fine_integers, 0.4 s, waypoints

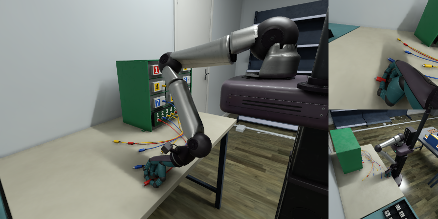R 329 271 -5, 14 50 -85, 98 -22 3, 0, tips 19 35 105, 19 57 107, 7 43 65, -10 41 58, -21 41 53. Base. Camera -9 576 418, 61 -73 -31, -77 -63 -3
32935,27103,-474,-21449,-17352,-6310,49,1916,3472,10492,1896,5704,10688,675,4338,6488,-980,4053,5803,-2144,4070,5270,0,0,0

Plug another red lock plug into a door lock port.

33257,26990,2529,-21476,-17319,-6350,0,1818,3975,10288,1939,5152,10457,674,4387,6365,-991,4064,5766,-2134,4163,5130,45,0,5
